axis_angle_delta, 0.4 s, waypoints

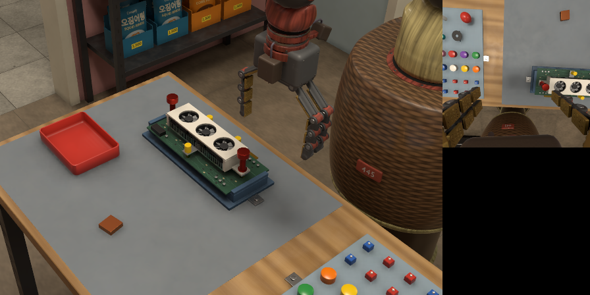R 458 -51 212, 0 0 -100, 0 -100 0, 132. Camera 1139 458 885, -56 -52 -64, -70 71 3

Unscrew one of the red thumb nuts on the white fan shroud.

position: -0.4 -1.4 0.0; rotation: 0.01 -0.03 -1.00 13.0; gripper: 9.2
